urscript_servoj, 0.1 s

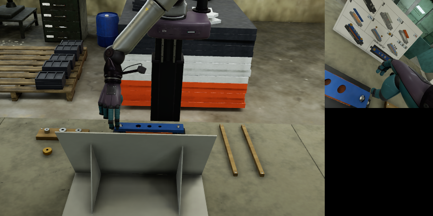R joints -1 71 -40 92 -60 -43 70, 584 -204 105, 0 1 -100, 100 -5 0, 46, tips 15 17 124, 24 78 125, 6 78 125, -10 40 66, -21 39 60. Torso joints 862. Base. Camera 1648 -75 771, -87 3 -49, 1 100 4
servoj([-0.0255, 1.2427, -0.7047, 1.6134, -1.0469, -0.7497, 1.2184])
rq_move(131)
set_thumb([0.015, 0.017, 0.124])
set_index([0.024, 0.078, 0.125])
set_middle([0.006, 0.078, 0.125])
set_ring([-0.010, 0.040, 0.066])
set_little([-0.021, 0.039, 0.060])
set_torso([0.862])
set_base([0.000, 0.000, 0.0000])

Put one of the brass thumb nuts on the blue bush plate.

servoj([0.1104, 1.3187, -0.7347, 1.3876, -1.1868, -0.7599, 1.3787])
rq_move(128)
set_thumb([0.015, 0.015, 0.124])
set_middle([0.006, 0.079, 0.125])
set_ring([-0.010, 0.040, 0.067])
